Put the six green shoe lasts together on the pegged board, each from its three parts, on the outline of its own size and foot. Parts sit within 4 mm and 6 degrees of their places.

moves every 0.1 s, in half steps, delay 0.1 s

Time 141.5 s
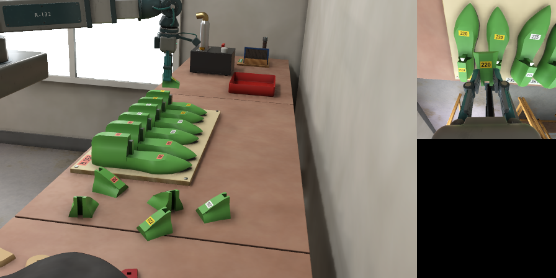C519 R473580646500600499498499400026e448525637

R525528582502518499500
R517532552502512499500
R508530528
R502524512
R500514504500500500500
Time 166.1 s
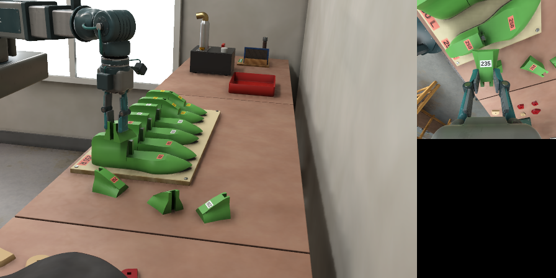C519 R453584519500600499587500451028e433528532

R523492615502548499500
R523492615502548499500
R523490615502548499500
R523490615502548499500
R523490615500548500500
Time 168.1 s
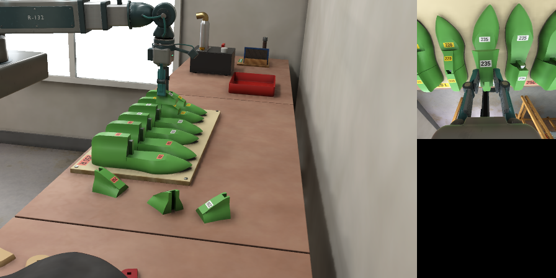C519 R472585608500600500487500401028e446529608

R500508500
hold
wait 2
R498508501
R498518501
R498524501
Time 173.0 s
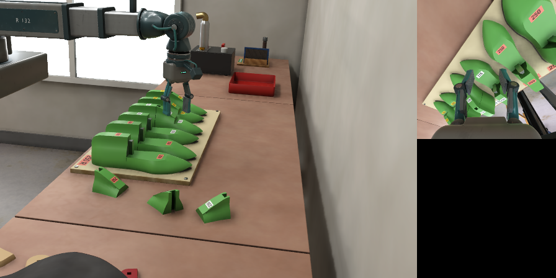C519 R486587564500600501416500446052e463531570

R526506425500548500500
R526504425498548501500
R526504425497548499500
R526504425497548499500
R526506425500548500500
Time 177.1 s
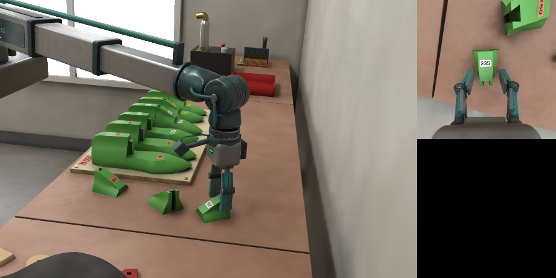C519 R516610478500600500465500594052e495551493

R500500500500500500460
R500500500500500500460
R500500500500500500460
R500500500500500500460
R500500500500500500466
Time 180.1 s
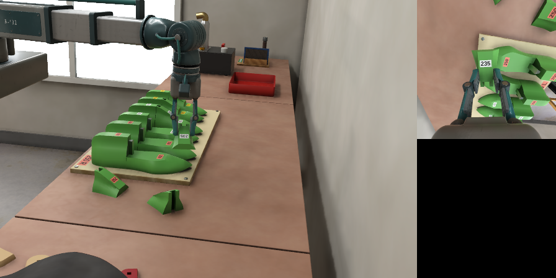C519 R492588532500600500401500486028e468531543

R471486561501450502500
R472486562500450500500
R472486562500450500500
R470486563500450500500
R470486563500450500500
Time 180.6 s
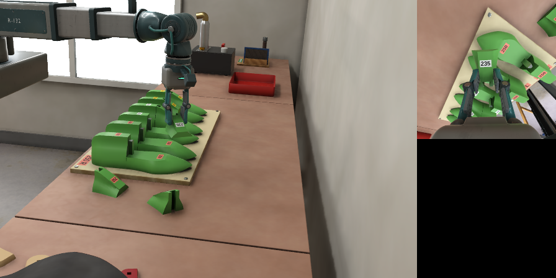C519 R486585543500600500411500455028e463530553

R471488565500450500500
R469488566500450500500
R469488566500450500500
R468488567502450499500
R469490569503450501500
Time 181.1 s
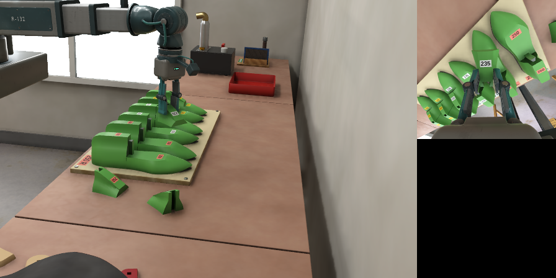C519 R479582558500600499436500423028e455527567

R468490572501450502500
R467492574500450500500
R465494575500452500500
R466500572500454500500
R468508567500460500500
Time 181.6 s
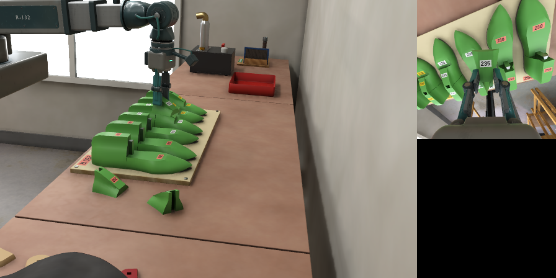C519 R473581572500600500464500407028e449526578

R476518553500468500500
R482524539502478499500
R491524521
R496520509
R499514503500498500500
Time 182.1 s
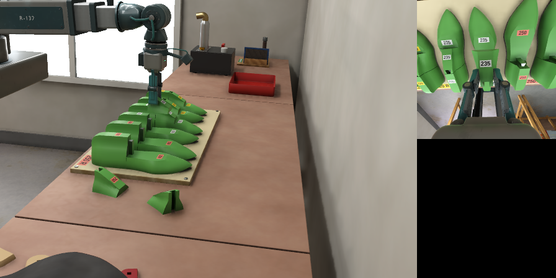C519 R468584582500600500485500401028e444529586

R500508500
R500504500
hold
hold
hold
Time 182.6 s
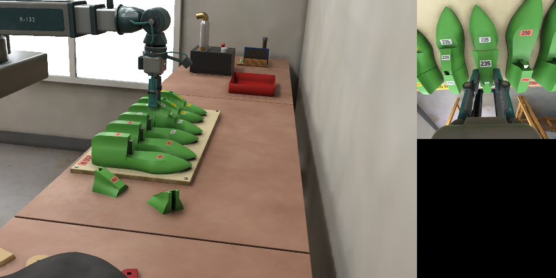C519 R468586583500600500486500401028e443530587

R498508501
R496516502
R496522502
R498522501
R500520500
R500520500
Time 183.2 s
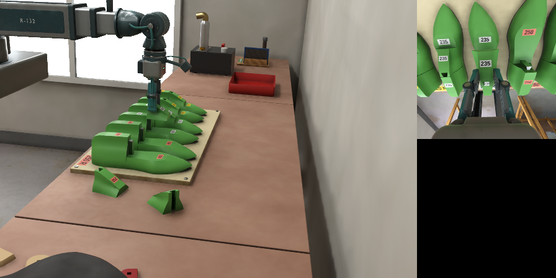C519 R468590583500600500486500401028e443534587

R500518500
R500518500
R500520500
R500522500
R500518500
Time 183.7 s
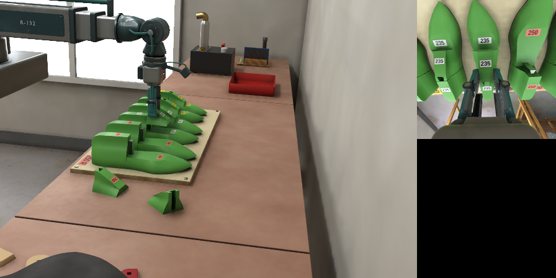C519 R468594583500600500486500401028e443536587

hold
hold
hold
R500510500
R500520500
R500524500
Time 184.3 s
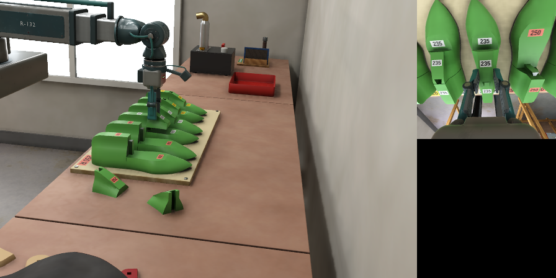C519 R468596583500600500486500401028e443539587

R500522500
hold
R500506500500500500521
hold
hold
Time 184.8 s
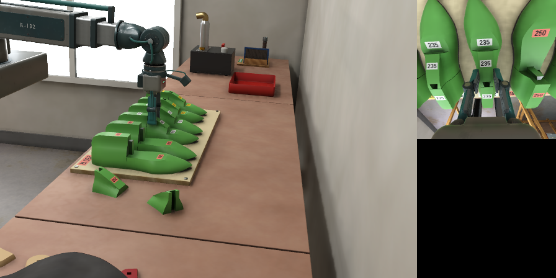C519 R468599583500600500486500401028e443541587

hold
hold
hold
R500496500
R500482500
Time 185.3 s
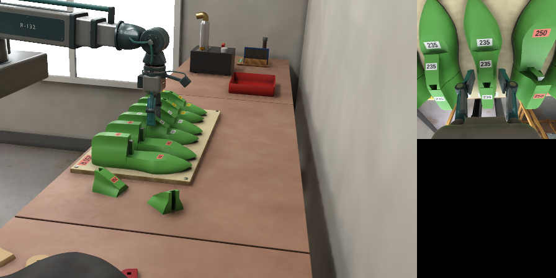C519 R468600583500600500486500401049e443541587

R500462500
R499444494
R494436480500502500505
R489442449
R481458417500504500500
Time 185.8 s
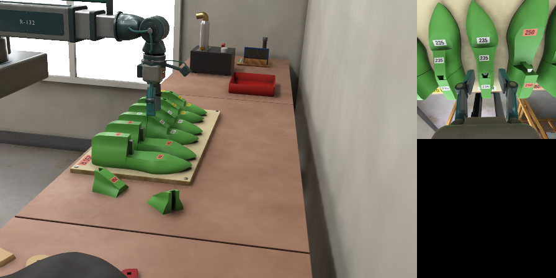C519 R467589580500600500485500401051e442533585

R475474389500506500500
R470488376500508500500
R469494369500508500500
R468500368498508501500
R468504368498508501500
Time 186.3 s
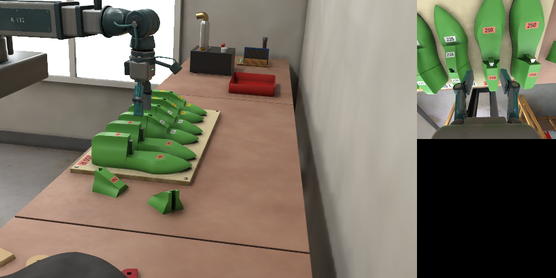C519 R461586555500600501480501402054e438530564

R468508368498508501500
R468510368498508501500
R470512367498508501500
R471514368498508501500
R469520369498508501500
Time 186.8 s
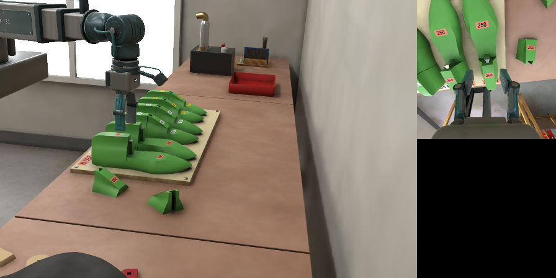C519 R455588530500600500475500403054e434531546

R471528373500508500500
R470536380500508500500
R477544401
R483548425498504501500
R490544456
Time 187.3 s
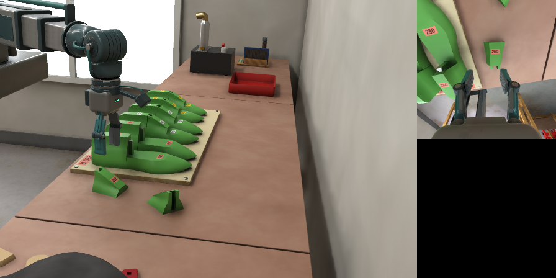C519 R450594506500600501470501405054e431536523

R494536476
R497524490
hold
hold
hold
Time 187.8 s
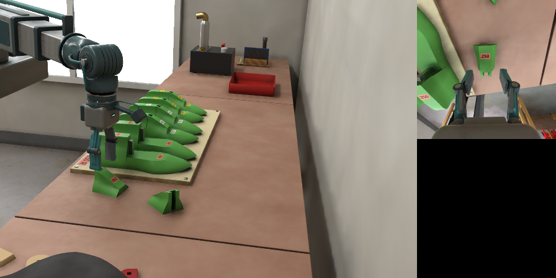C519 R448601501500600500470500405054e430542518

hold
R501514502
R501526502
R501538502
R500542500
R500536500
R500528500
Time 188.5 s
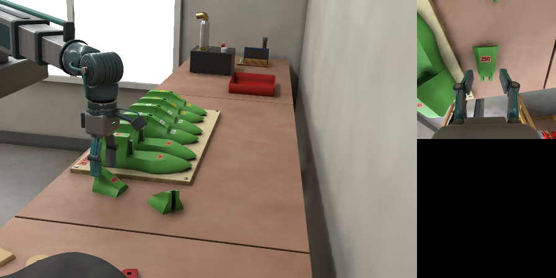C519 R448607501500600500470500405054e430548518

hold
hold
hold
R500500500500500500460
R500500500500500500460
R500500500500500500460
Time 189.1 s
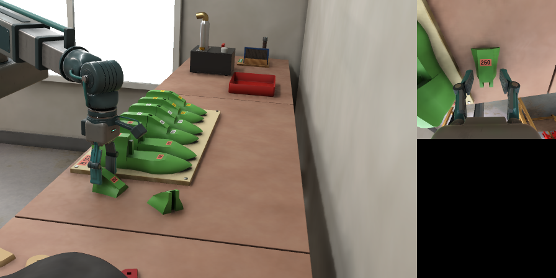C519 R449609501500600500470500405054e430550518

hold
R500500500500500500460
R500500500500500500466
hold
hold
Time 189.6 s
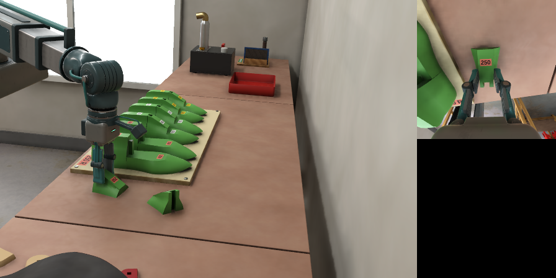C519 R449609501500600500470500405030e430550518

R500496500
R500478500
R500454504
R504422516
R511400533500498500500
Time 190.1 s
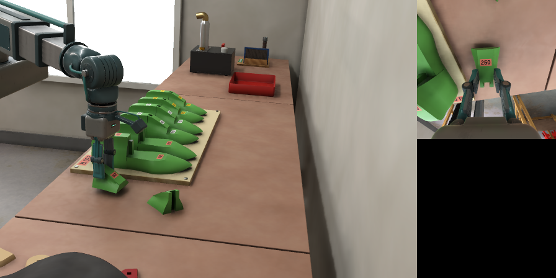C519 R449605502500600500470500405030e430547518

R520392559500494500500
R526398583500492500500
R533414605500490500500
R536428619500490500500
R541444628502488499500
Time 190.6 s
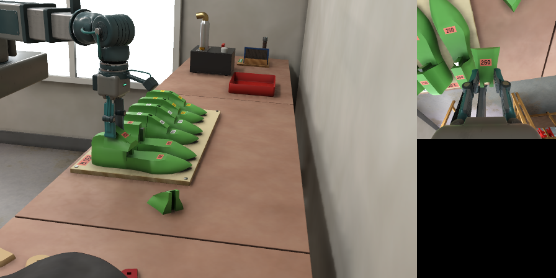C519 R454583519500600499475499403030e434528534

R541456632502486499500
R542468634502486499500
R542480634502488499500
R539498624502488499500
R535516608502490499500
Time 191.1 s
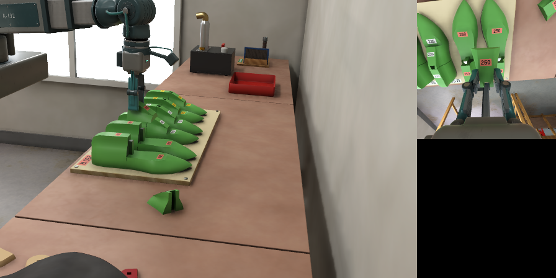C519 R462577544500600500483500401030e439523553

R524532575
R515540544
R508536519
R501528506
R501516502
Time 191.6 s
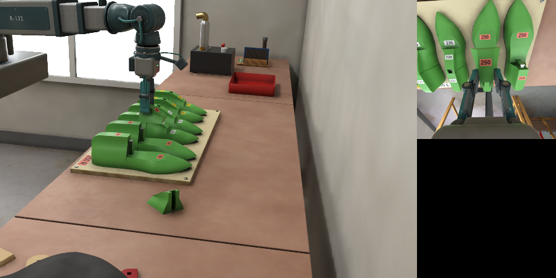C519 R466583557500600500486500401030e443527565

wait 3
R500500500
hold
hold
R498510501
R496518502
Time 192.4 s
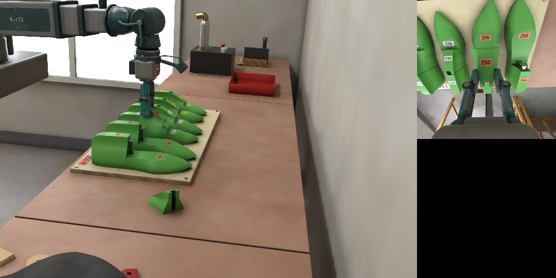C519 R466585557500600500487500401030e443529565

R496524502
R498522501
R500520500
R502518499
R500518500
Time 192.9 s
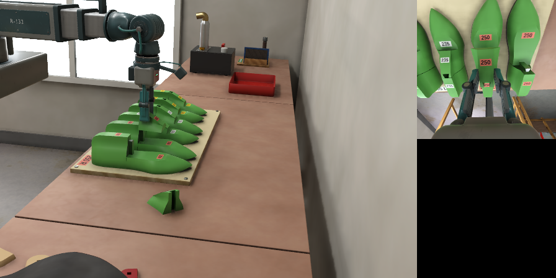C519 R466589557500600500487500401030e442533565

R500518500
R500520500
R500522500
R500516500
hold
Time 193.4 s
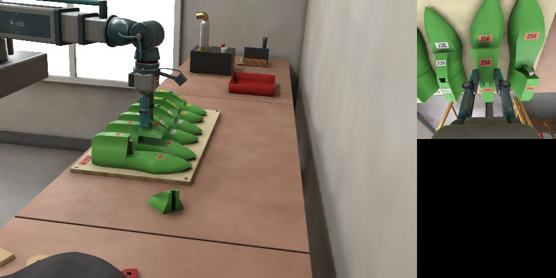C519 R466593557500600500487500401030e442536565

R500502500
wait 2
R500512500
R500522500
R500528500
R500524500
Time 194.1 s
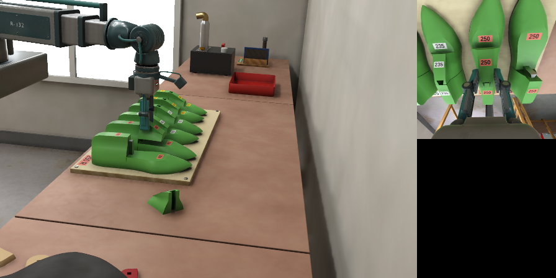C519 R466596557500600500487500401030e442539565

R500516500
R500508500500500500521
hold
hold
hold
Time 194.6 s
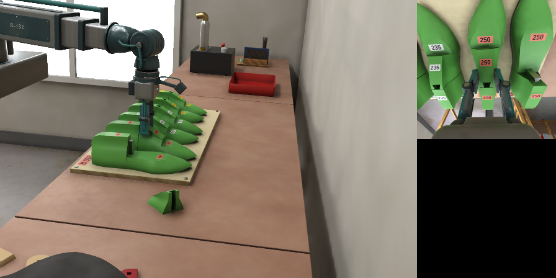C519 R466599557500600500487500401035e442541565

hold
hold
R500496500
R500480500
R499460498500498500503
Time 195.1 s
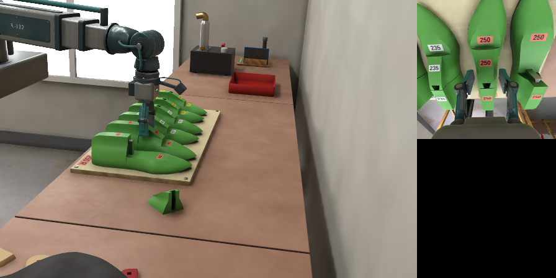C519 R466598557500600500487500401051e442540565

R502442492500494500500
R505436484500488500500
R512448467500476500500
R515464451500464500500
R518482440498456501500
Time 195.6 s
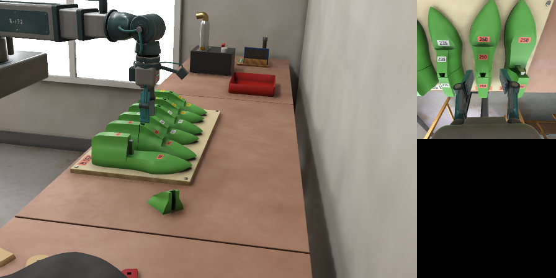C519 R467588554500600500495500400054e443532563

R519490438498452501500
R518496440498452501500
R518500440500450500500
R517502443500450500500
R517502443500450500500
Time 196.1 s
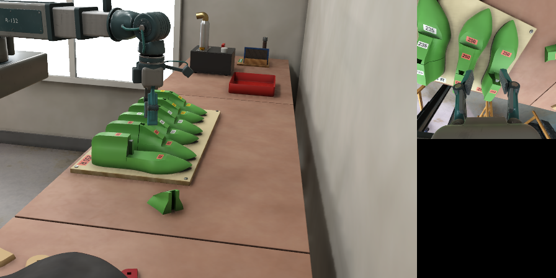C519 R471586541500600500529500404054e448530553

R517502446500450500500
R517504446500450500500
R515504447500450500500
R516506449500450500500
R516506449499450498500
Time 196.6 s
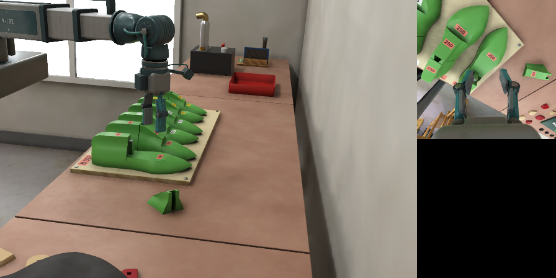C519 R474587530500600500562500421054e452531542

R516506449499452498500
R516506449500452500500
R516506449498450501500
R516506449498450501500
R515506451500450500500
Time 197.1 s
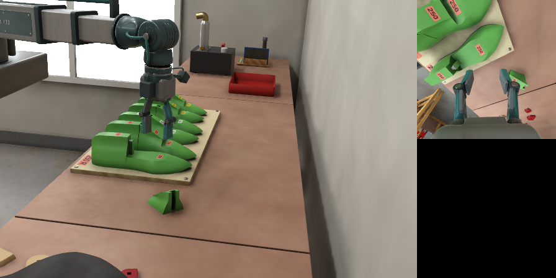C519 R477588519500600500585500448054e456532533

R515506451500450500500
R514508450500450500500
R516508449500450500500
R516508449500450500500
R517510448500450500500
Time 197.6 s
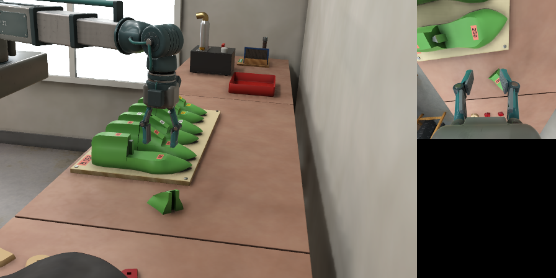C519 R480589509500600500598500481054e459533523

R517510446499452498500
R517510446499452498500
R517512446499450498500
R517514443500450500500
R518516440498450501500
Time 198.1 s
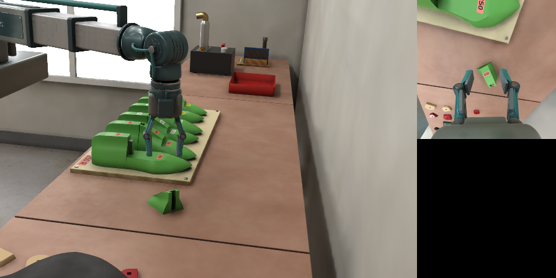C519 R484592496500600500598500521054e464535511

R517518439498450501500
R518522440500452500500
R516526444500458500500
R515528451500464500500
R511528465500474500500
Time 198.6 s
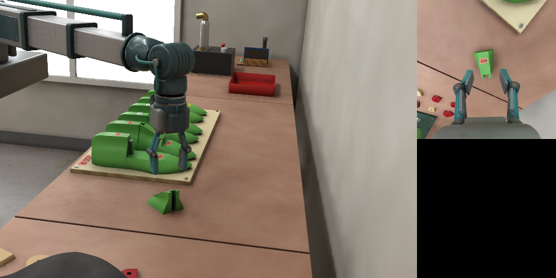C519 R488596485500600500587500549054e468538501

R508526477500484500500
R503520489
R502512495
R499506498
hold
